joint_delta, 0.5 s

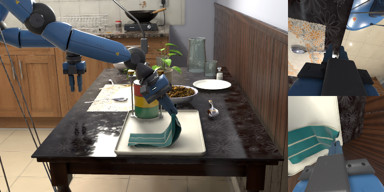R joints -9 34 37 -9 -38 -74, 722 -132 116, 56 -1 -83, 83 -1 56, 3. L joints 9 -22 109 0 -87 -100, 292 248 92, 0 0 -100, -100 2 0, 24. Torso joints 814. Base. Camera 707 -1274 525, -7 95 -29, 100 6 -3

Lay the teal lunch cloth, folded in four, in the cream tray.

R484390649525385484498 B500500500
